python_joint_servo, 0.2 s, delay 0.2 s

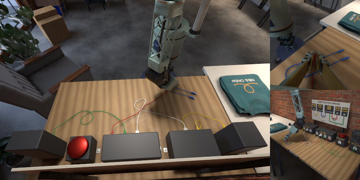R joints -30 53 118 -149 -49 7, 383 357 31, -66 8 -75, 12 99 0, 11. Torso joints 154. Camera 983 574 770, -40 -42 -82, -71 70 -1
arm.servo_j([-0.521, 0.918, 2.060, -2.594, -0.862, 0.131])
arm.gripper.move(0.011)
torso.move(0.154)

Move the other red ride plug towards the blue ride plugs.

arm.servo_j([-0.513, 0.908, 2.070, -2.578, -0.860, 0.134])
arm.gripper.move(0.000)
